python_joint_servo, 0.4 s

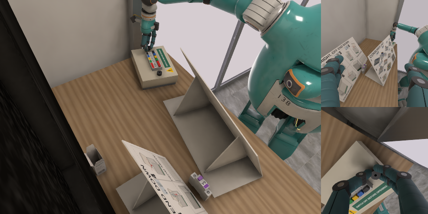R joints -43 55 59 108 78 -98 147, 98 -642 78, 1 0 -100, -98 -19 -1, 7, tips 0 -14 145, 12 6 144, -12 16 147. L joints 69 49 -4 93 -60 92 -123, 452 116 413, -9 -91 -40, -100 10 0, 126, tips 0 75 145, 12 -74 147, -12 -74 147. Torso joints 468. Base. Camera 818 -150 739, -55 -30 -78, -55 83 7
right.servo_j([-0.751, 0.961, 1.034, 1.884, 1.357, -1.715, 2.563])
right.gripper.move(0.007)
right.move_thumb(0.000, -0.014, 0.145)
right.move_index(0.012, 0.006, 0.144)
right.move_middle(-0.012, 0.016, 0.147)
left.servo_j([1.210, 0.857, -0.069, 1.626, -1.049, 1.598, -2.147])
left.gripper.move(0.126)
left.move_thumb(0.000, 0.075, 0.145)
left.move_index(0.012, -0.074, 0.147)
left.move_middle(-0.012, -0.074, 0.147)
torso.move(0.468)
base.move(0.000, 0.000, 0.000)

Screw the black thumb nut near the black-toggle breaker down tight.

right.servo_j([-0.752, 0.961, 1.037, 1.887, 1.359, -1.716, 2.561])
right.gripper.move(0.017)
right.move_thumb(0.000, -0.019, 0.145)
right.move_index(0.012, 0.010, 0.145)
right.move_middle(-0.012, 0.021, 0.147)
left.servo_j([1.209, 0.857, -0.068, 1.625, -1.049, 1.598, -2.147])
